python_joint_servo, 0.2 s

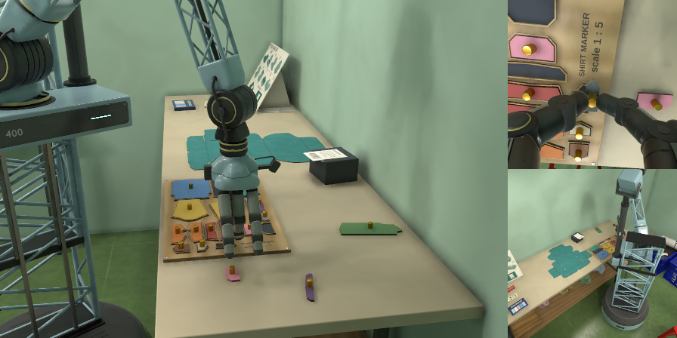R joints -31 41 -2 120 5 19 55, 540 269 55, 1 1 -100, 87 -50 0, 7, tips 0 -16 175, 30 99 175, 0 14 177, -30 99 175. Torso joints 551. Base. Camera 1325 -372 582, -70 62 -36, 66 75 0
arm.servo_j([-0.542, 0.708, -0.038, 2.102, 0.080, 0.324, 0.961])
arm.gripper.move(0.007)
arm.move_thumb(0.000, -0.016, 0.175)
arm.move_index(0.030, 0.099, 0.175)
arm.move_middle(0.000, 0.014, 0.177)
arm.move_ring(-0.030, 0.099, 0.175)
torso.move(0.551)
base.move(0.000, 0.000, 0.000)

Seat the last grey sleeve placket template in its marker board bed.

arm.servo_j([-0.550, 0.702, -0.045, 2.148, 0.093, 0.292, 0.980])
arm.gripper.move(0.000)
arm.move_thumb(0.000, -0.010, 0.172)
arm.move_middle(0.000, 0.002, 0.172)
